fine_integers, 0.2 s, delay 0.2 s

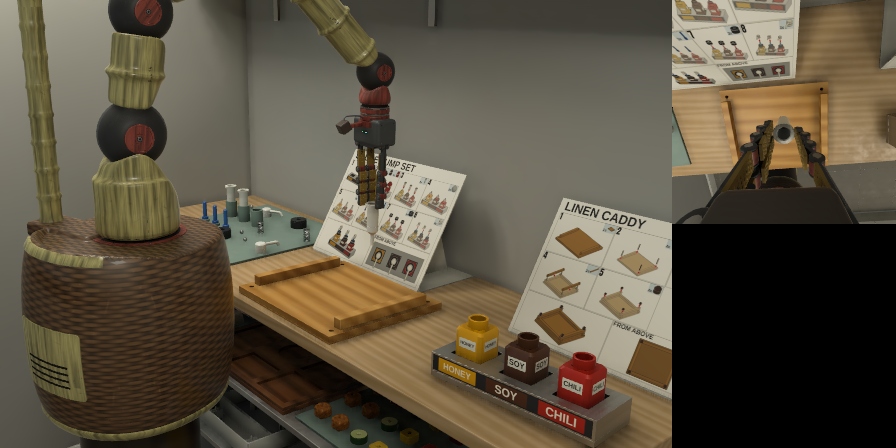R 497 -242 240, 1 1 -100, -35 -94 -1, 33. Base. Camera -926 -1148 664, 78 56 -28, 58 -82 0
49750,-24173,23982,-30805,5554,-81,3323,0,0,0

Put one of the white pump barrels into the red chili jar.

45396,-33701,24294,-30830,5923,13,2757,-3,1,1
